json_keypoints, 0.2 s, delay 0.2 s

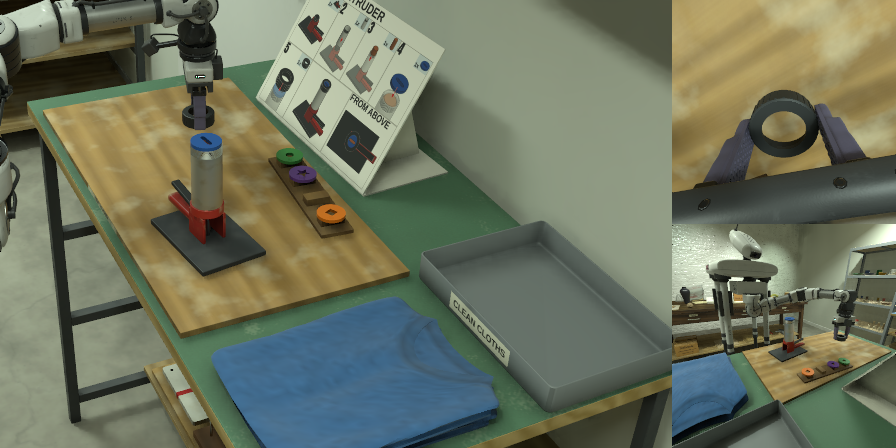R 730 326 86, 1 0 -100, 31 95 0, 59. Base. Camera 16 -1395 1087, 43 72 -55, 88 -48 5
{"arm": {"points": [729.2, 325.5, 206.1, 717.7, 288.5, 85.9, 742.0, 363.4, 86.3]}, "base": [0.0, 0.0, 0.000]}

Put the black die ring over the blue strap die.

{"arm": {"points": [705.7, 260.7, 268.5, 704.4, 228.0, 148.5, 707.0, 293.5, 148.5]}, "base": [-0.2, -0.2, 0.000]}
